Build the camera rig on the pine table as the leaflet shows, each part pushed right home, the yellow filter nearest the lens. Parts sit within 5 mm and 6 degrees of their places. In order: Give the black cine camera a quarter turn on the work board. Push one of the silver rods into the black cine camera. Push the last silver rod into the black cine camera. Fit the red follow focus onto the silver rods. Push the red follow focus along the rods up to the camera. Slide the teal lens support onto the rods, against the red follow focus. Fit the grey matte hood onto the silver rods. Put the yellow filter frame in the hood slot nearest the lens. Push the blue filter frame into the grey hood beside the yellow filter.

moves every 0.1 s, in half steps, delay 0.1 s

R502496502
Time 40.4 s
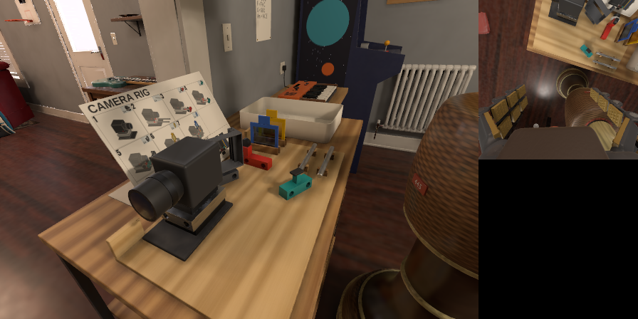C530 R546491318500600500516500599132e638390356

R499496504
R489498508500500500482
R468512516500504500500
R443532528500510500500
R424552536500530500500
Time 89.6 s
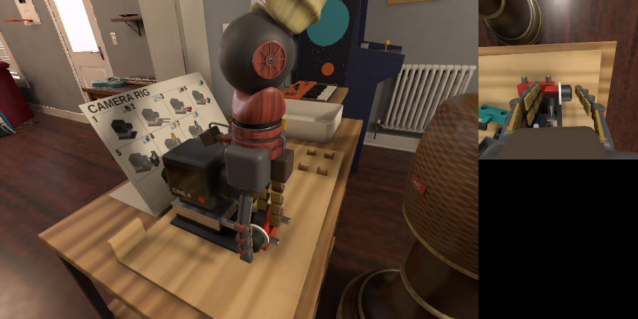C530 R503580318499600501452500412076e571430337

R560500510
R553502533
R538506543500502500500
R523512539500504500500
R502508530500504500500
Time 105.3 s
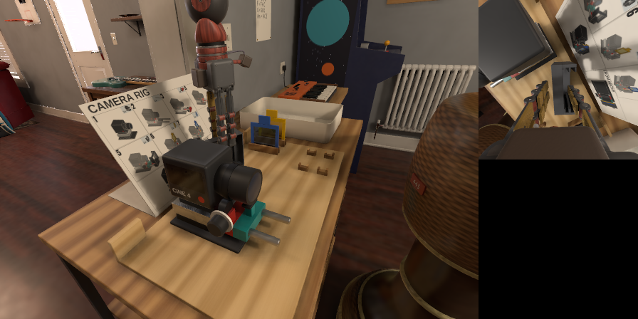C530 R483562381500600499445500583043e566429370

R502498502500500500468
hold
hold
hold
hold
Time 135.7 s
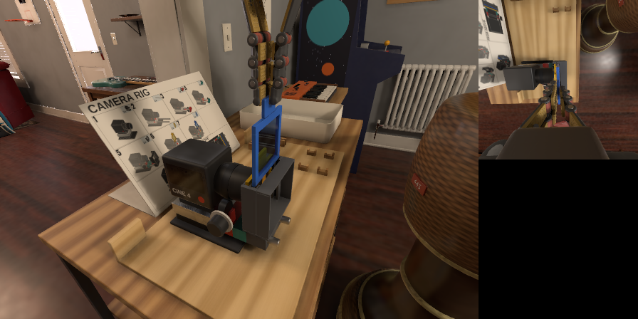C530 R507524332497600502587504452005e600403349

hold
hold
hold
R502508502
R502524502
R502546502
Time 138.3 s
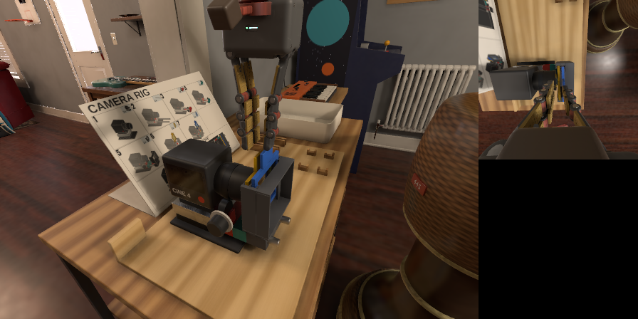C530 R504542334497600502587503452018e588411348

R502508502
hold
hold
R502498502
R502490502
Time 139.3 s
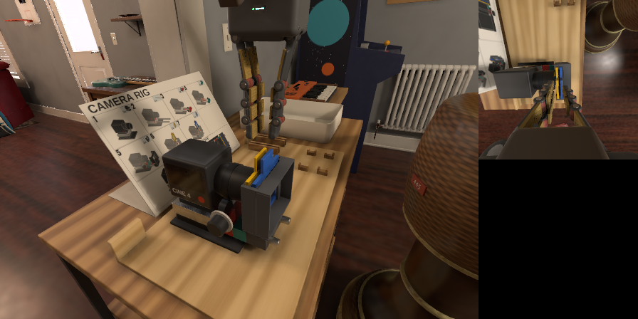C530 R508534334497600501587503451024e596406350

R566456509499500496540
R558464509499500496540
R541470507500500498534
R525480505
R512488502
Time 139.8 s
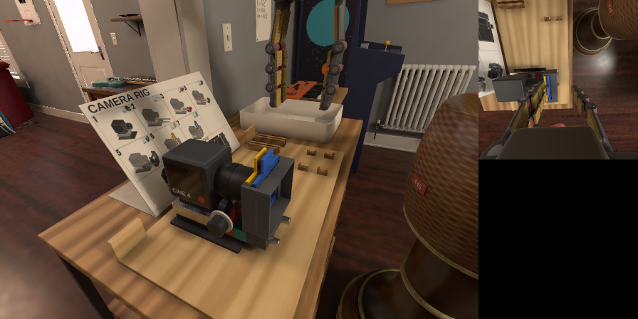C530 R521525336498600500587501451068e608400352

hold
hold
hold
hold
hold
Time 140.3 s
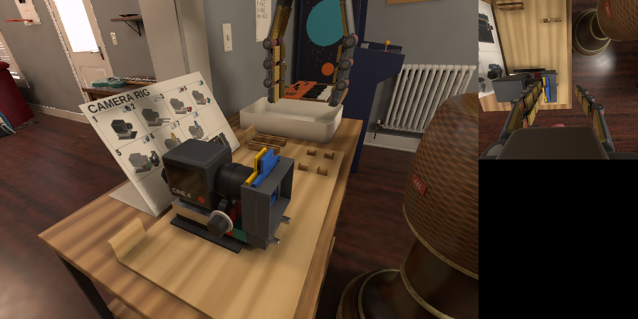C530 R521525336499600500587501451075e609400352

hold
hold
hold
hold
hold
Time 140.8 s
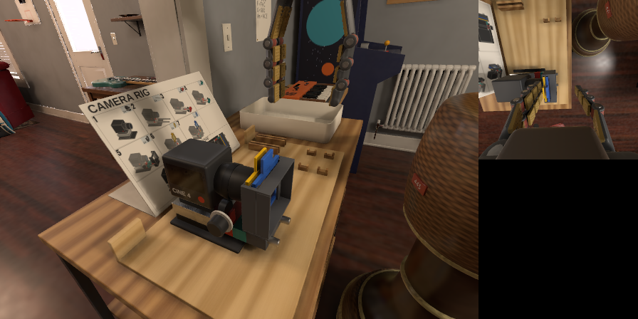C530 R521525336499600500587501451075e609400352

done
